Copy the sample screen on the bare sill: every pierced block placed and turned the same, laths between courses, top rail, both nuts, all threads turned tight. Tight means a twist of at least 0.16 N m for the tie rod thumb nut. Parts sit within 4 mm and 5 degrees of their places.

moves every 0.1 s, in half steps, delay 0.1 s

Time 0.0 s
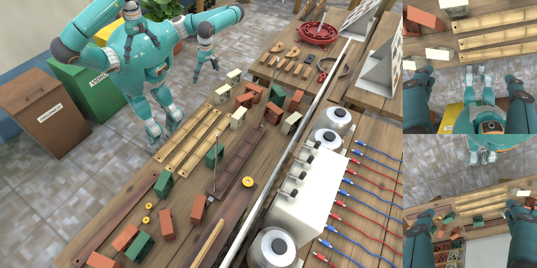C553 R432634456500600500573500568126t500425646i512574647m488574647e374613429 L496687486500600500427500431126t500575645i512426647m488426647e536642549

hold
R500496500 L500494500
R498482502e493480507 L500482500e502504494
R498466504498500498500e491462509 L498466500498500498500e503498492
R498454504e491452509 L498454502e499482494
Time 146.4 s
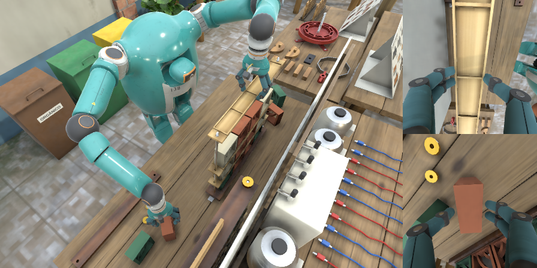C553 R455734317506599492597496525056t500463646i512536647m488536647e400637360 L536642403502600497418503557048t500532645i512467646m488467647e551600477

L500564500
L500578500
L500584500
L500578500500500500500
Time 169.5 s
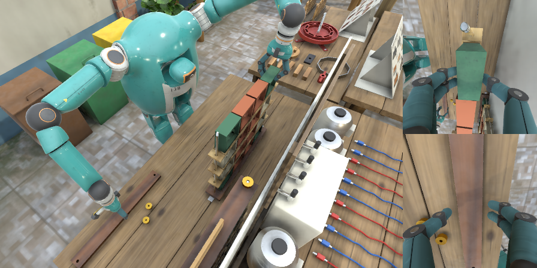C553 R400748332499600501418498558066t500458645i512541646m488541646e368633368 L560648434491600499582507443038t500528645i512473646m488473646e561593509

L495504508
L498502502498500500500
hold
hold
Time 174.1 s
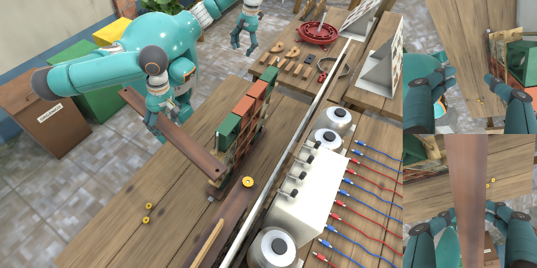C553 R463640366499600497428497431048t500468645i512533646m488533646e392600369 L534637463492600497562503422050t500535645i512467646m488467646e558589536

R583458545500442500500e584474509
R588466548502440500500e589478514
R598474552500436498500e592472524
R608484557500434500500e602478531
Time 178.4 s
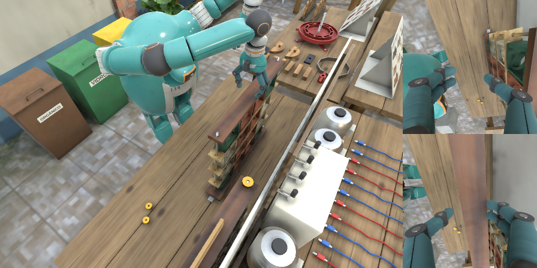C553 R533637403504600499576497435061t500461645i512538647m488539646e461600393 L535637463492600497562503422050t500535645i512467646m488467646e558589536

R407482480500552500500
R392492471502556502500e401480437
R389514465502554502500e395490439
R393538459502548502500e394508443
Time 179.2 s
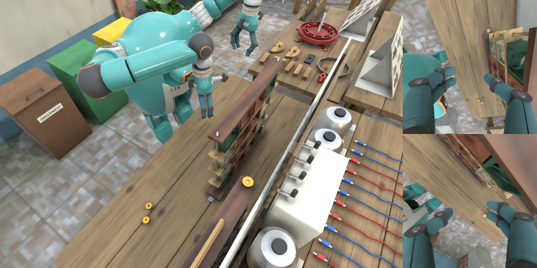C553 R492648389502600498519498402061t500461645i512539647m488539646e422600370 L534637463492600497562503422050t500535645i512467646m488467646e558589536

R428600450502522500500
R430600450500522500500e423538483
R432602450500522502500e429536490
R434604450500524502500e432538492
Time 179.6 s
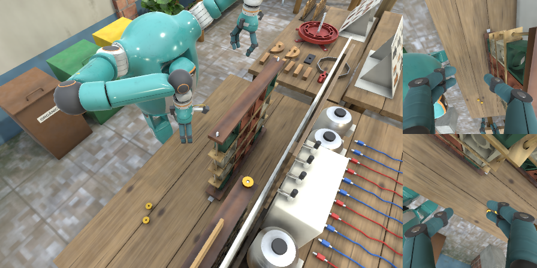C553 R478667379502600499504499400061t500461645i512539647m488539646e404609364 L534637463492600497562503422050t500535645i512467646m488467646e558589536

R436604450500524500500e438538497
R436608450500526500500
R436602450500528500500
R436606450500530500500
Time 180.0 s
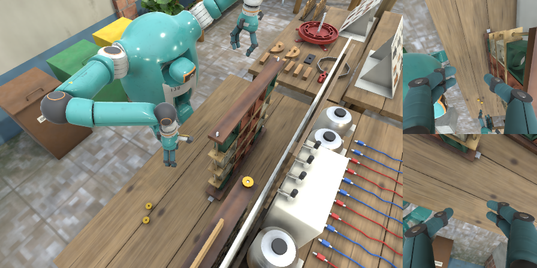C553 R465690368501600499486499401061t500461645i512539647m488539646e391617363 L534637463492600497562503422050t500535645i512467646m488467646e558590536

R436606450500532500500
R436604450500534500500
R436604450500536498500
R436604450500538498500e480530504
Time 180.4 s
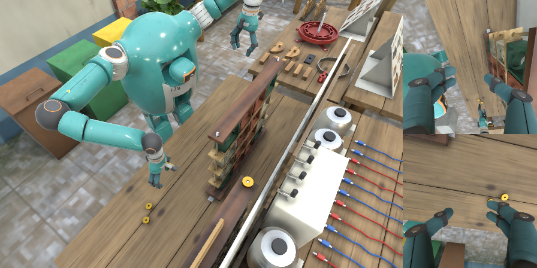C553 R451713357501600500462500407061t500461645i512539647m488539646e382626364 L534637463492600497562503422050t500535645i512467646m488467646e558589536

R434606450500538500500
R436602450500538500500
R443592459500534500500
R457572466498528500500
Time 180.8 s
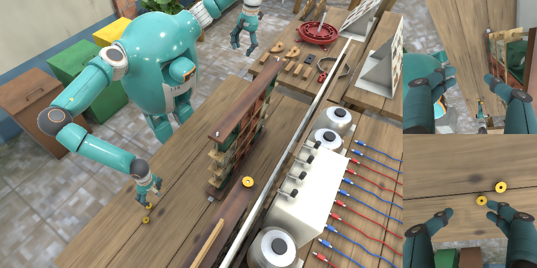C553 R436738345501600501435501424061t500461645i512539647m488539646e379634364 L534637463492600497562503422050t500535645i512467646m488467646e558589536

R472548480498518500500
R485530489498510500500
R494514496
hold
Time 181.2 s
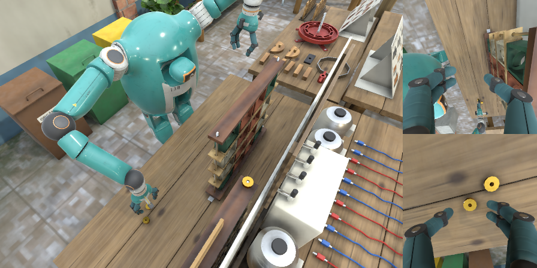C553 R430747341501600500427501432061t500461645i512539647m488539646e378640364 L534637463492600497562503422050t500535645i512467646m488467646e558589536

R500500500
hold
Rt500504500i500496500m500496500
R502500500t500507500i500493500m500493500
R502502500i500495500m500495500
Rt500502500
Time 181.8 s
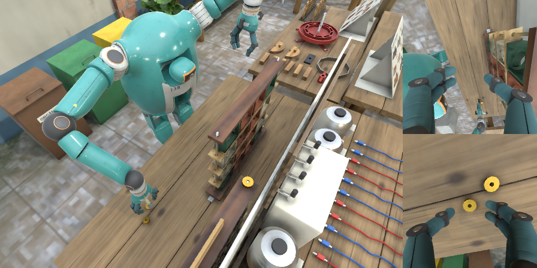C553 R430748341501600499427500432056t500463645i512536647m488536646e379640364 L534637463492600497562503422050t500535645i512467646m488467646e558589536

R500504500t500505500i500495500m500495500
R500510502i500495500
R502516502i500495500m500495500
R502522502t500507499i500494499m500494499
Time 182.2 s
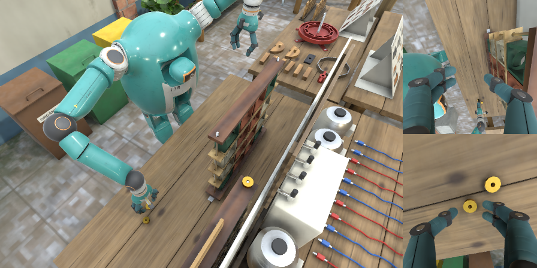C553 R430749341501600499427500432045t500469645i512531647m488531647e379641364 L534637463492600497562503422050t500535645i512467646m488467646e558589536

R500526500t500501500i500498500m500498500
R500522500
R500514500
Ri500501500
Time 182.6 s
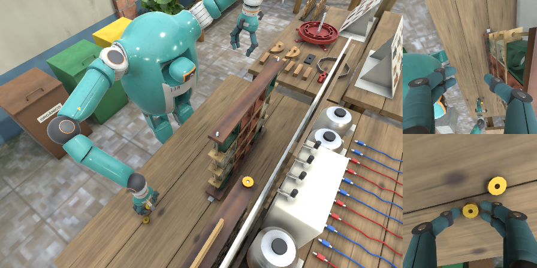C553 R431754341501600499427500432038t500472645i512527647m488527646e381644364 L534637463492600497562503422050t500535645i512467646m488467646e558589536

hold
hold
R500500500t500508500i500491500m500492500
R500502500t500511500i500488500m500488500
R500504500t500511500i500488500
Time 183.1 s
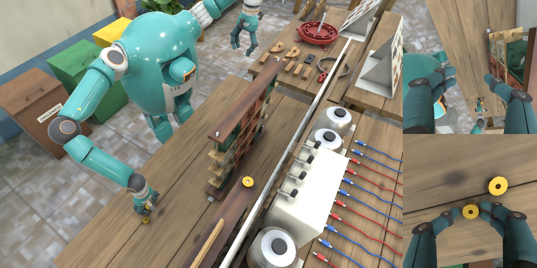C553 R431754341501600499427500432037t500472645i512527647m488526647e381644364 L534637463492600497562503422050t500535645i512467646m488467646e558589536

Rt500505499i500496499m500496499
R500502500t500511496i500492497m500492497
Rt500519491i500486494m500486494
R500500500t500520491i500485494m500485494
R500494500t500520491i500484494m500484494
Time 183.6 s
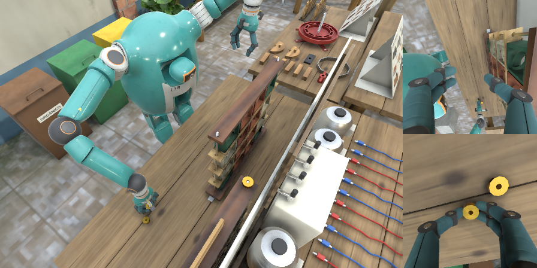C553 R431755341501600499427500432020t500481645i512518646m488518646e381645364 L534637463492600497562503422050t500535645i512467646m488467646e558589536

R502484500m500483494
R506476502
R519478516i500484494e506484497
R535484533500498500500
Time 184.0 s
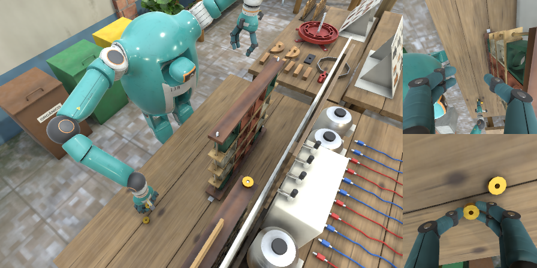C553 R431752341501600499427500432018t500482644i512518646m488518646e380643364 L534637463492600497562503422050t500535645i512467646m488467646e558589536

R558486553500494500500
R575484568500492500500
R585484581500486502500
R593486588500478502500
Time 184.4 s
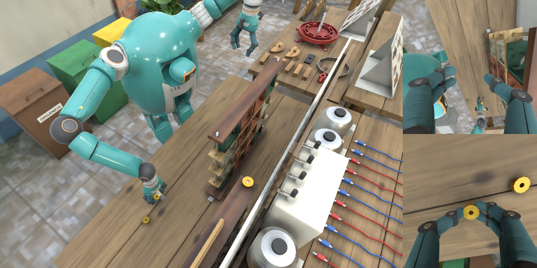C553 R442749352501600499429500429018t500482644i512518646m488518646e385642362 L534637463492600497562503422050t500535645i512467646m488467646e558589536

R595492590500470500500e579516489
R595496590500464500500
R593502590500458502500
R595504588498456500500
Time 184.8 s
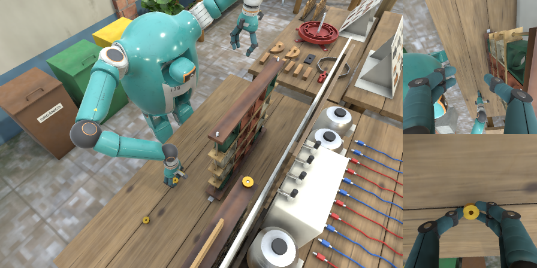C553 R462747372500600499445500416018t500482644i512518646m488518646e402646360 L534637463492600497562503422050t500535645i512467646m488467646e558590536

R595510588498454500500
R591512582500456500500e606526525
R578512569500462500500e592520528
R560510553498470500500e570516526
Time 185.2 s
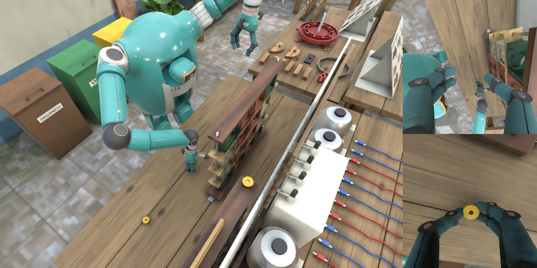C553 R482749390500600498476498403018t500482644i512518646m488518646e424653364 L534637463492600497562503422050t500535645i512467646m488467646e558589536

R535512533500482500500e543514518
R519512516500492498500
R506508504
hold
